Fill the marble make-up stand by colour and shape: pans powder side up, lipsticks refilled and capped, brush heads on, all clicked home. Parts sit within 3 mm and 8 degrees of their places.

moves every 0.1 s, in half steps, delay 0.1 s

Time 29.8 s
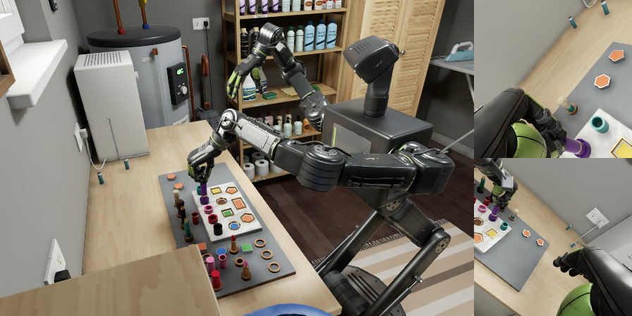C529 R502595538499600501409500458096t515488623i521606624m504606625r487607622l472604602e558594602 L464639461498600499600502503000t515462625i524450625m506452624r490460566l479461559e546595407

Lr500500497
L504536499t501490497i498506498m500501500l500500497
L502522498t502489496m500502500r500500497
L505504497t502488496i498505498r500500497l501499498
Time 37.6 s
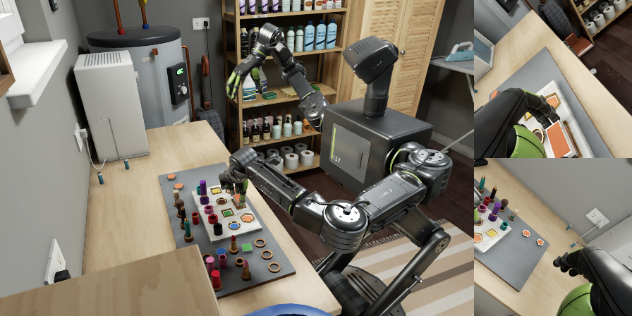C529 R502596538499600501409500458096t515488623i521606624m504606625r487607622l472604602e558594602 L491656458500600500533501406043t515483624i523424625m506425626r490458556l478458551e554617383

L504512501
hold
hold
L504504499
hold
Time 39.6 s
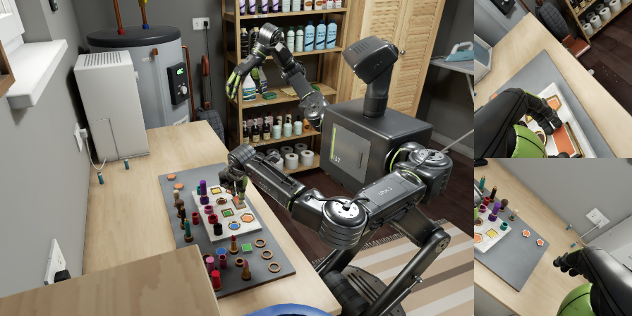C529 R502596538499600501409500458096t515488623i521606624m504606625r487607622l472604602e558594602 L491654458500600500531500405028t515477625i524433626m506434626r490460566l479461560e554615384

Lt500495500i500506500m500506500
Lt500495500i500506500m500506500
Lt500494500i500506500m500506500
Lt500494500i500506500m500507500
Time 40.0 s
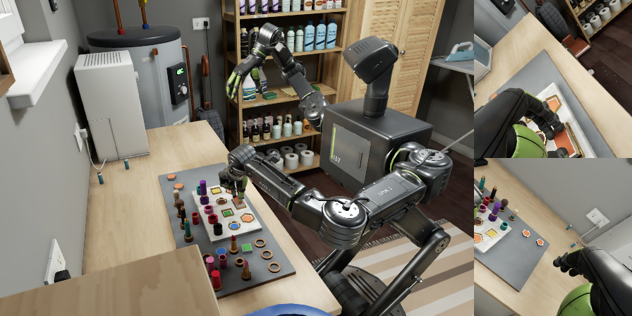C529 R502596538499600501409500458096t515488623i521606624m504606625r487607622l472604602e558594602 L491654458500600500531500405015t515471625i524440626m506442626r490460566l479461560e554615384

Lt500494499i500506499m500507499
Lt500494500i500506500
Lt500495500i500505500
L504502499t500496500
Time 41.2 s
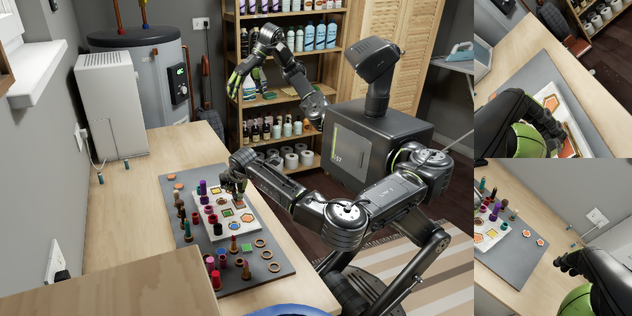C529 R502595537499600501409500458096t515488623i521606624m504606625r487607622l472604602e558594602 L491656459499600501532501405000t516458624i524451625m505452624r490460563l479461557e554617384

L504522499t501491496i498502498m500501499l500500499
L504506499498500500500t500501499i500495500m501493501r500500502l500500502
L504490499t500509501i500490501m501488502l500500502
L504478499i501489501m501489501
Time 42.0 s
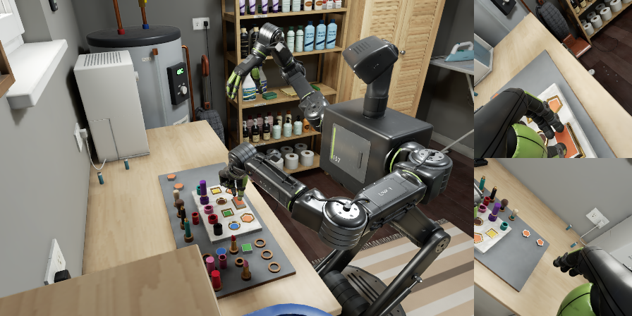C529 R502595538499600501409500458096t515488623i521606624m504606625r487607622l472604602e558594602 L492653458499600500532500405012t515466624i524439626m506440625r490460565l479461559e554615384

L502498498t500506500i500495500m500494500
L502484488500496500500t500513500i500488500m500487500
L499472473500492500500
L492474446500484500500
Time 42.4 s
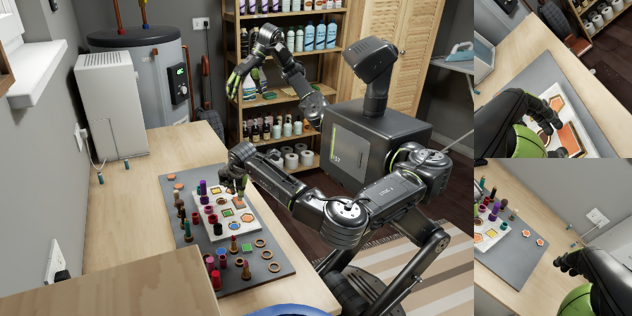C529 R502596538499600501409500458096t515488623i521606624m504606625r487607622l472604602e558594602 L491650456499600500534500406028t515475624i524432626m506431625r490460566l479461559e554614383

L485482418500476500500e514494480
L482486403500474500500
L483488399500474500500
L483488401498476500500
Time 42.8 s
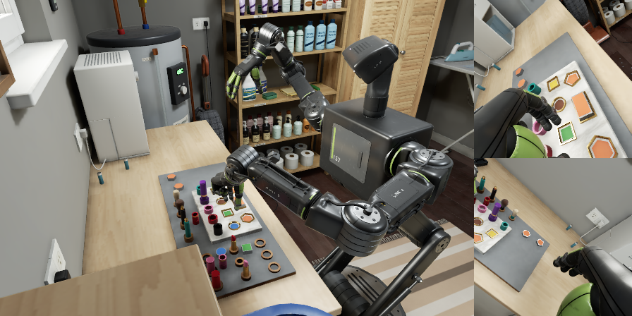C529 R502595537499600501409500458096t515488623i521606624m504606625r487607622l472604602e558594602 L487646438500600500549500413038t515480624i524427626m506427625r490460566l479461559e560611376

L482490403498476500500
L482492403500474502500
L484502405500472502500e500502498
L490530427500472500500
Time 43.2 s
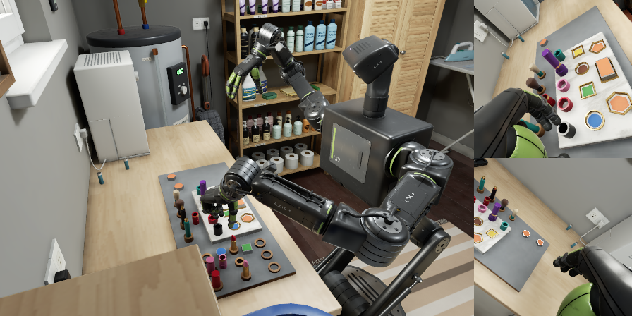C529 R502596538499600501409500458096t515488623i521606624m504606625r487607622l472604602e558594602 L482644416499600500565500424038t515480624i524427626m506427625r490460566l479461559e567611369

L493552452500476500500
L498558477498484500500
L503546494498490502500
L506526503
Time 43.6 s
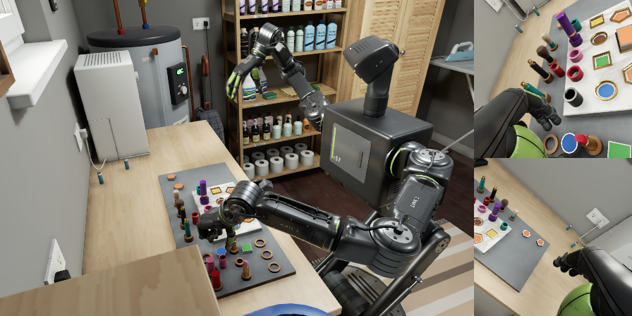C529 R502596537499600501409500458096t515488623i521606624m504606625r487607622l472604602e558595602 L480654407500600499576500435038t515480624i524427626m506427625r490460566l479461559e571614365

hold
L506500501500500500500
hold
L504502501
L504514501
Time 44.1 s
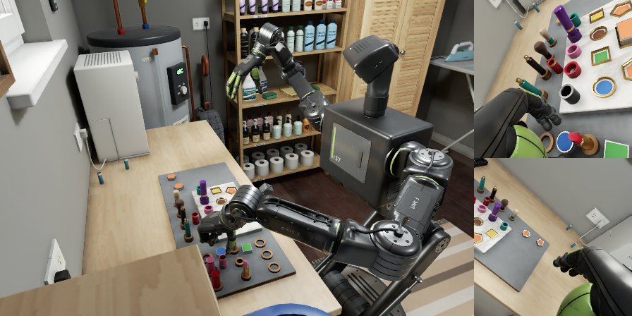C529 R502595537499600501409500458096t515488623i521606624m504606625r487607622l472604602e558595602 L480657407500600499577500436038t515480624i524427626m506427625r490460566l479461559e572616365

L504526499t500495500i500506500m500505500
L506528499
L506520499t500495500i500506500m500505500
L506510501500500500500t500496500i500507500m500505500
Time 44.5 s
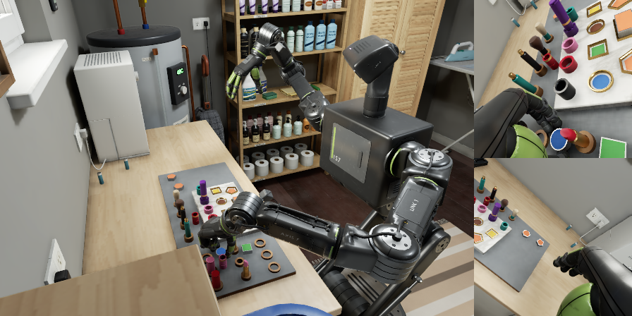C529 R502596537499600501409500458096t515488623i521606624m504606625r487607622l472604602e558595602 L480662407500600499577500436029t515476624i524432626m506431625r490460566l479461559e572618365

Lt500496500i500507500m500505500
Lt500499500i500502499m500505500
Lt500501500m500505500
Lt500495499i499505499m500501499
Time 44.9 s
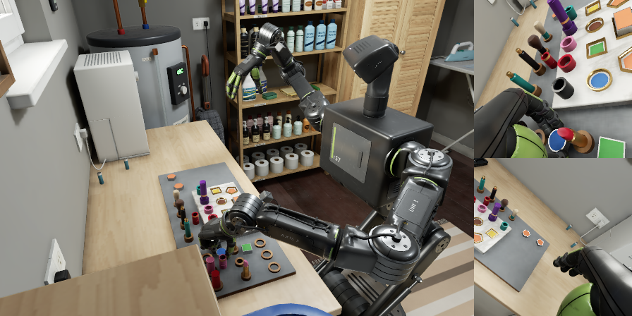C529 R502596537499600501409500458096t515488623i521606624m504606625r487607622l472604602e558595602 L480662407500600499577500436024t515475625i524436626m506436626r490460566l479461559e572619365

Lt501488497i499509498m500503498r500499498l500500498
L504498499t501485497m500504498r500500497
L504482499500498500500l501500497
L504458501500494500500r500500497
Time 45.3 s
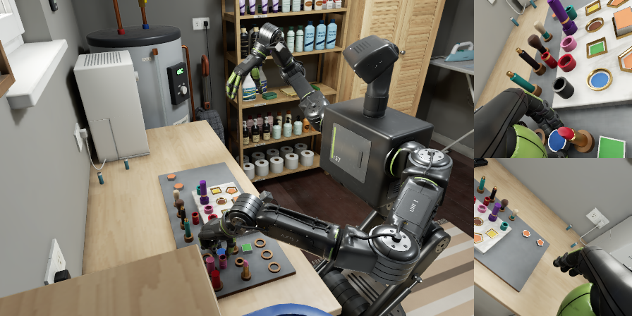C529 R502596537499600501409500458096t515488623i521606624m504606625r487607622l472604602e558595602 L480662407500600499577499436022t515474624i525437626m506436625r490460563l479461558e572619365

L506432503500486500500t502487497i498508498m500505498r500500497l501499497
L507420507500480500500e478462520
L515430525500474502500t502486497i498509498r500500497l500500498e478462518
L523456549500472500500t502486496l500500498e478470520
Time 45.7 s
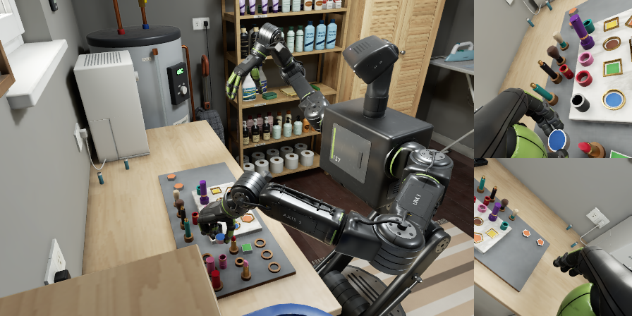C529 R502596537499600501409500458096t515488623i521606624m504606625r487607622l472604602e558595602 L480647408500600500584500445022t515474624i524437626m506436625r491460560l479460555e572611365

L527490568500472500500t502485496i498510497m500506498r499499497l500500498
L530522577500474500500t503483495m500507497l500499498
L532538577500476500500i498511496
L529540569500478500500r500499499l500499499
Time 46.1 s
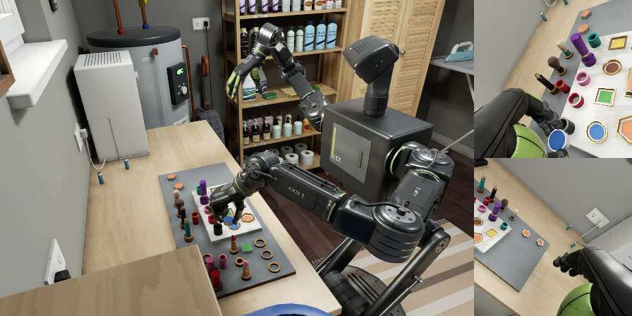C529 R502596538499600501409500458096t515488623i521606624m504606625r487607622l472604602e558595602 L486647423500600499593500463022t515473624i524437626m506436625r490459557l479460552e571605366

L520540545500486500500t502483495l500499499
L511536518500494498500
L507522503r500499499
L506508499502498500500
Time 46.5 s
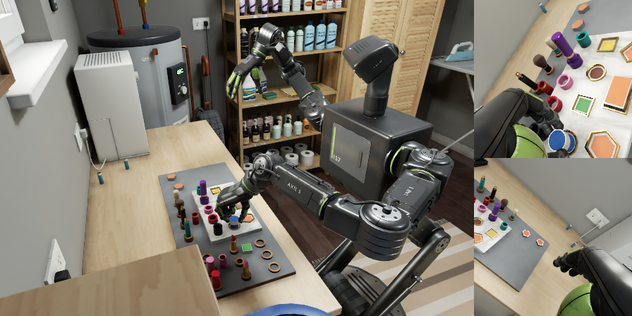C529 R502596538499600501409500458096t515488623i521606624m504606625r487607622l472604602e558594602 L488655431500600499596499472022t515474624i524437626m507437625r490458557l478459551e567607369

hold
hold
L502506502504500501500
L502514502506500499500
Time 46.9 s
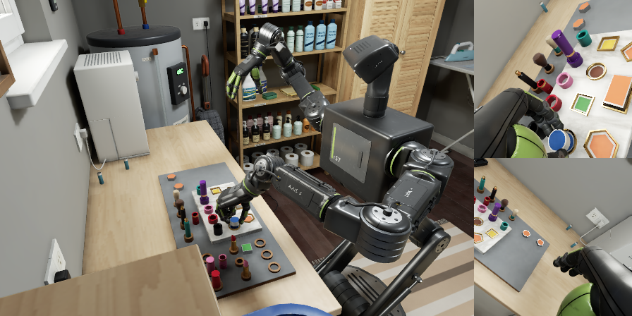C529 R502595537499600501409500458096t515488623i521606624m504606625r487607622l472604602e558594602 L489655431500600500596500473022t515474624i524437626m507437625r490458556l478459551e567608368

L502516498504500499500
L504512499502500500500
hold
L506504501
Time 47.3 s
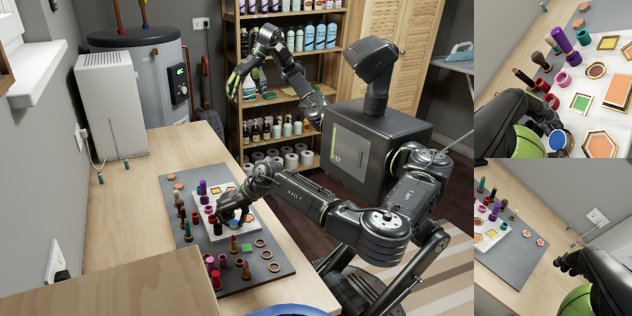C529 R502596537499600501409500458096t515488623i521606624m504606625r487607622l472604602e558594602 L488657431500600503596501473022t515474624i524437626m507437625r490458556l478459551e568610368

Lt503482495i498510497m499506498r500499500
hold
Lt503487497i499508498m500505499
Lt501496499i500503499m500502499
L506502501t500501500i500499500m501499500r500501500
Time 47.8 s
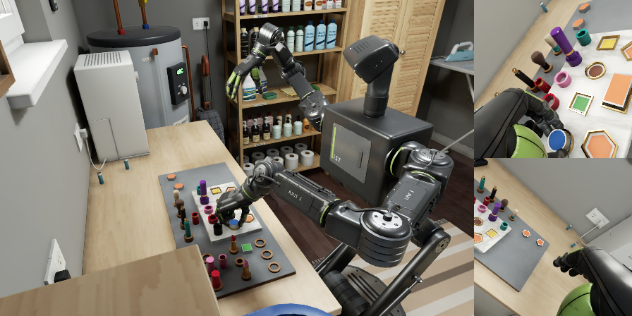C529 R502596537499600501409500458096t515488623i521606624m504606625r487607622l472604602e558594602 L488657431500600503596501473022t515474624i524437626m506437625r490457556l478459551e568610368

Lt500503500i500497500m500497500
L506500501t500505500i500495500m500495500
L504492501t500505500i500491499m500493500r500501502l500500503
L504484501t500494500i499506499m500504500r500502510l501502509
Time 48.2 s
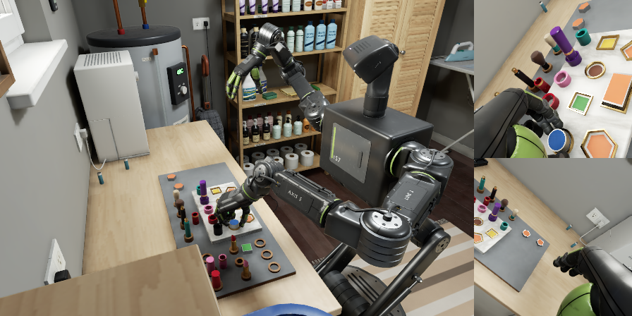C529 R502596537499600501409500458096t515488623i521606624m504606625r487607622l472604602e558594602 L488657431500600503596501473030t515478624i525433626m506433625r490458556l478459551e568610368

L506482503496500501500t500493500i499506499m500504500
L507486503492498500500i499505500
L506492501494498501500t500495500i500505500m500504500
Lt500496500m500504500
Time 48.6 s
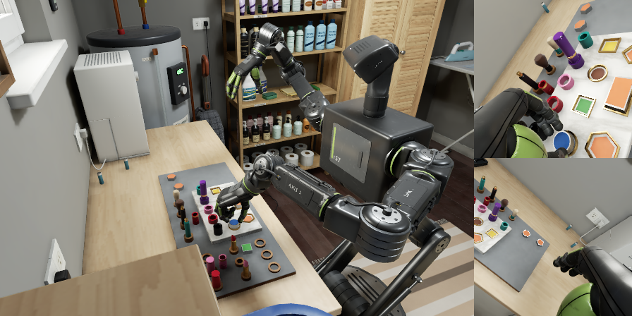C529 R502596537499600501409500458096t515488623i521606624m504606625r487607622l472604602e558594602 L488654431500600500596500474021t515472624i524437625m506435625r490460566l479461560e567608369

Lt500496500i500505500m500504500
Lt500496500i500505500m500504500
L506502501t500496500i500505500m500504500
Lt500496500i500505500m500504500
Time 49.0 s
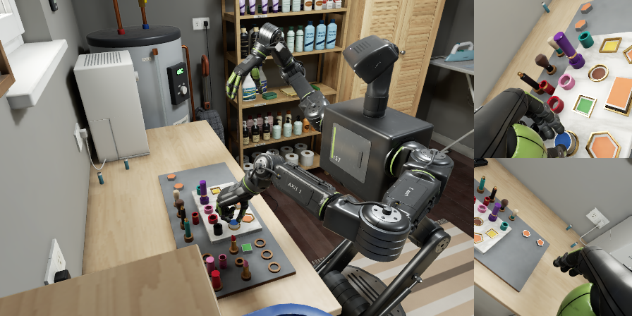C529 R502596537499600501409500458096t515488623i521606624m504606625r487607622l472604602e558594602 L488654431499600499596500474010t515467624i524443625m506441625r490460566l479461560e567607369

Lt500496500i500505500m500505500
L504502501t500495500i500505500m500504500
L504510501t500495500m500505500
L506518501t500495500m500504500
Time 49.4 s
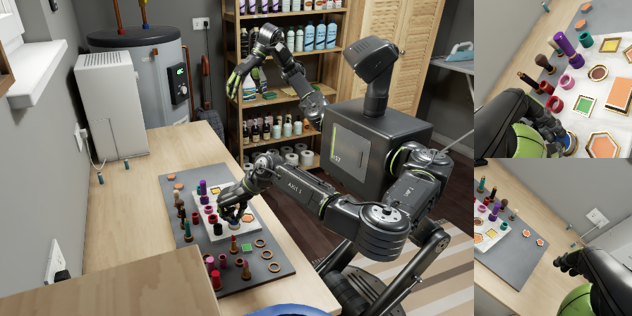C529 R502596537499600501409500458096t515488623i521606624m504606625r487607622l472604602e558594602 L488654431499600499596501474000t515462624i524448626m506446625r490460566l479461560e567607369

L506522501t500495500
L506528501t500493498i499503499m500502499r500500499l500500499e488518510
L506536499t501487495i498506498m499505498r500500497l500500497
L506542499t501482493i498507497m499506497
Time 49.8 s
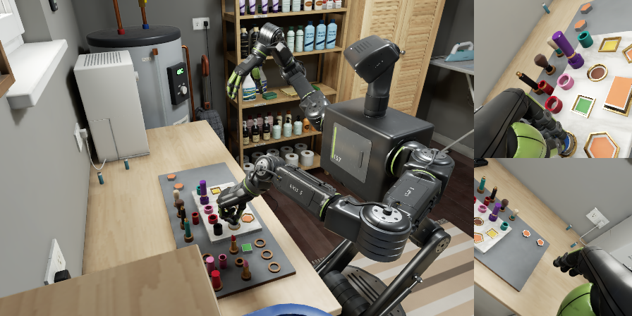C529 R502595538499600501409500458096t515488623i521606624m504606625r487607622l472604602e558594602 L488655432498600500596502473000t515460625i524451625m506450624r490460566l479461560e567608369

L507542497t502482493i498507497r500500497
L507538495t502483493i499504498l501500498
L507524495t502489495i499500499m500500499l501500499
L507508495t501500498i501494500m501493501r500500502l500500501
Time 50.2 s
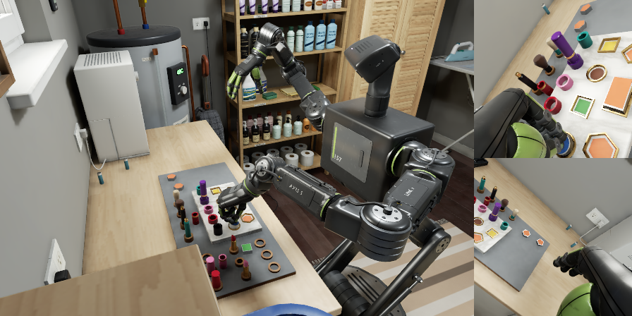C529 R502595538499600501409500458096t515488623i521606624m504606625r487607622l472604602e558594602 L488655432498600500596502473000t515458624i523452625m505452623r491460562l479460556e567608369

L507494495t500509500i502488501m501488502r499499503
R509502504 L507482497t500509501i501490500m501489502
L508482502i500490501r500500502l500500502
Li499496501
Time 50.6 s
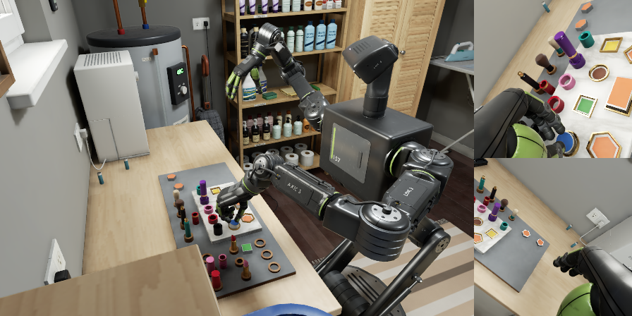C529 R501596537499600501409500458096t515488623i521606624m504606625r487607622l472604602e558594602 L488653431499600499596500474009t515465624i525442625m506441625r490459565l479460558e567607369

hold
hold
L498506498t500495500i500507499m500505500
L496510497
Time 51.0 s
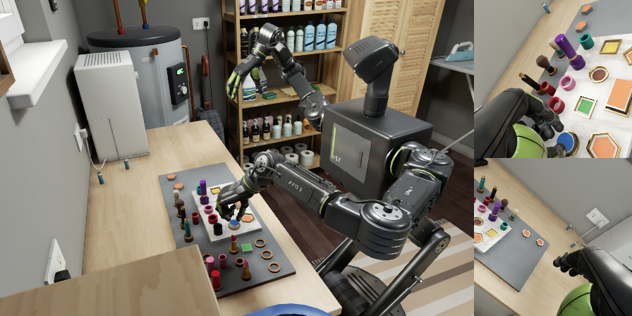C529 R502596538499600501409500458096t515488623i521606624m504606625r487607622l472604602e558595602 L488653431499600499596501474013t515467624i524439626m506439625r490460566l479461559e567606369

L500508498i500507499m500505500
L504506499t500496500i500505500m500505500
L504510501t500496500i500504500m500505500
L504518501t500496500i500503500m500505500
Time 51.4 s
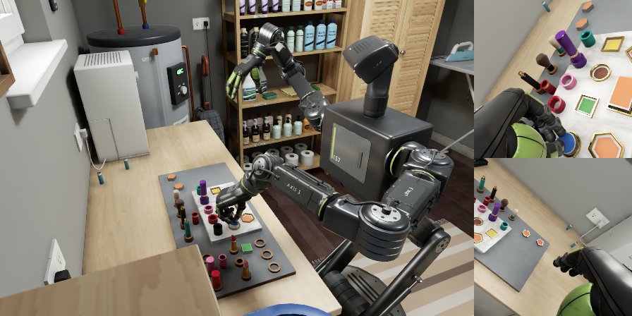C529 R502596538499600501409500458096t515488623i521606624m504606625r487607622l472604602e558594602 L487654431499600499596500474000t515461624i524447625m506446625r490460566l479461559e567607369

L506524501t500499500i499501500m500501500
L508530500t501493498i499503499m500502499r500500499l500500499
L508538500t501495498i499501500m500501500r500500497l500500497
L509546498t502489496i499504499m500503499
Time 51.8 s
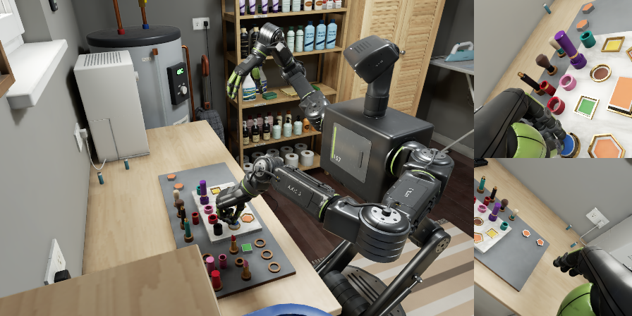C529 R502595538499600501409500458096t515488623i521606624m504606625r487607622l472604602e558594602 L487655431497600500596503473000t514460625i523450625m506450624r490460565l479461559e567608369

L509548498t502483494i498506498m499506498r500500497
L509544498t503482493i499506497m499506497l501500498
L509530498t502488496i500501499m500501499l501500500
L507514497t502500499i501491502m500493501r500500502l500500502e488502512
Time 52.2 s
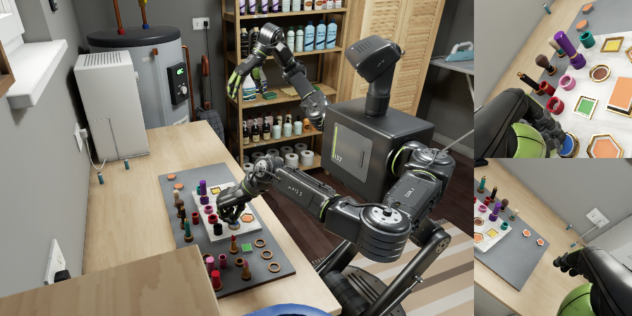C529 R502595538499600501409500458096t515488623i521606624m504606625r487607622l472604602e558594602 L487655431497600500596502473000t514458624i523452624m506451623r491460562l479461556e567609369

L507496497t501508501i501487502m500488502l500500502e488498512
L507484497t501509501i501489501m500489502e488498512
L506484501i501489501r500500502l500500502e490504508
Li500496500
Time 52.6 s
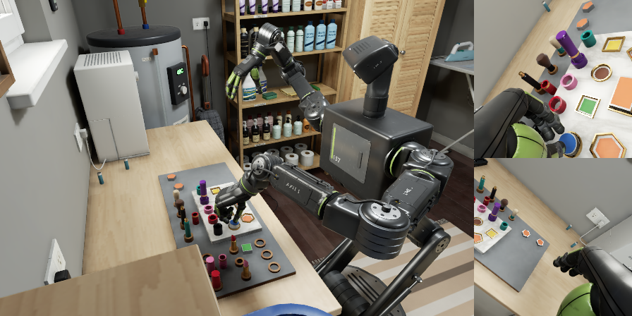C529 R501596537499600501409500458096t515488623i521606624m504606625r487607622l472604602e558594602 L487653430500600499596500474009t515465625i524441625m506440625r491460564l479461558e567606369

L508498502i500499500
hold
Lt500493500i500506500m500505500
L504506501t500494500
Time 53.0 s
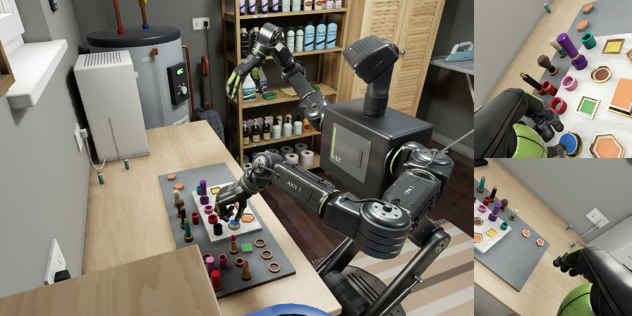C529 R502596538499600501409500458096t515488623i521606624m504606625r487607622l472604602e558595602 L487653431499600499596500474013t515467625i524439625m506439625r491460566l479461559e567606369

L506510501t500494500i500505500m500505500
L506508501t500494500i500506500m500505500
L504506501i500506500m500505500
L504512501500498500500t500498499i499503499m500501499
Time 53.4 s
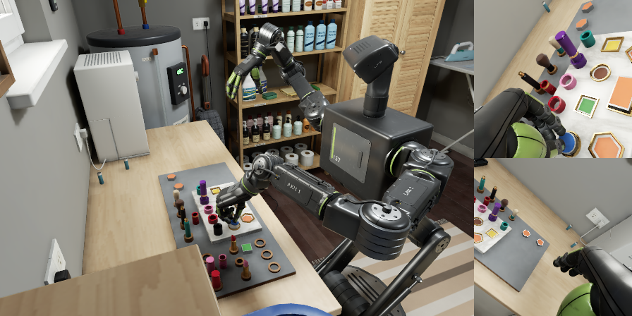C529 R502596538499600501409500458096t515488623i521606624m504606625r487607622l472604602e558595602 L487654431499600499596500474000t515459625i524446626m506446626r491460566l479461559e567606369

L506520501t500493497i499503498m500503498
L506526501t501487495i498505497m500505497r500500498l500500498
L506534499i499505498m500505498r500500497l501500497
L509542498t501491498i499503500m500503500
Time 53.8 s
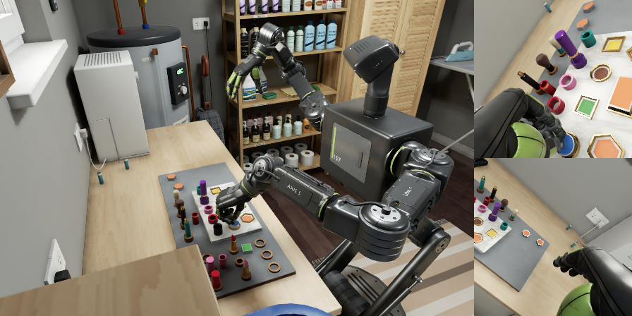C529 R502595538499600501409500458096t515488623i521606624m504606625r487607622l472604602e558594602 L487655431498600500597502474000t515457624i523449624m506449624r491460565l479461558e567608369

L509550498t502485494i499506498m499505498r500500497l501499498
Lt502483493i498507497m499506497r500500497l500500498
L507548497l500500498
L507532497t502490496i499502499m500502499r499500500l501500500
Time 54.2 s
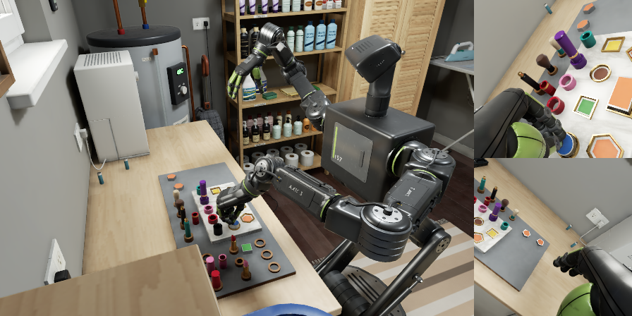C529 R503595538499600501409500458096t515488623i521606624m504606625r487607622l472604602e558594602 L487655431497600500597503474000t514456624i523450624m506449624r491460561l479460555e567609369

L507516495t501502499i500495500m501495501r499500503l500500502
L507498495t501511501i501490501m501490502r500500504l500502503
L507484497t501511501i501489501r500499503l500501503
L508482500i500490501m500492501r500500502
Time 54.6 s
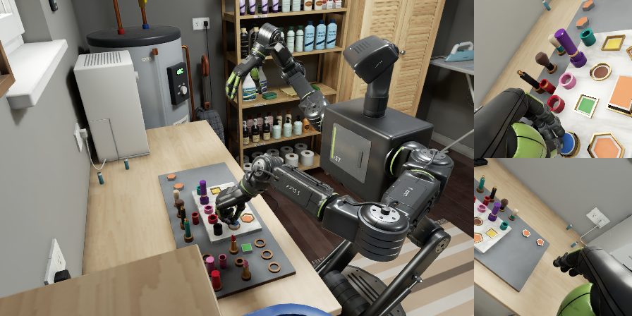C529 R501596537500600501409500458096t515488623i521606624m504606625r487607622l472604602e558594602 L487655431500600499597500474002t515461624i524444625m506443625r490460564l479461557e567608369

Lt500504500i500497500m500498500r500500502
Ll500500501
hold
Lt500495500i500504500m500505500
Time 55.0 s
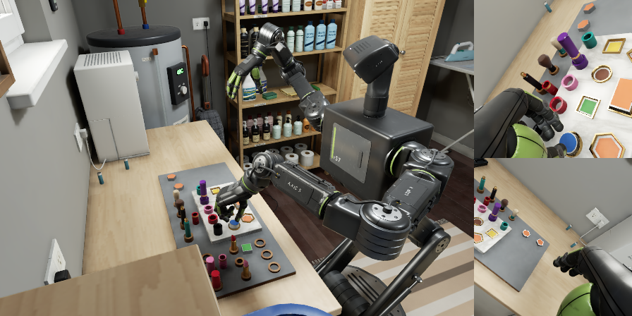C529 R502595538499600501409500458096t515488623i521606624m504606625r487607622l472604602e558595602 L488653431499600499597500474013t515467624i524438625m506439625r490460566l479461559e567607369

L511504504
L517508507i500504500m500505500
L513506505t500496500i500504500m500505500
L508504502t500496500i500504500m500505500
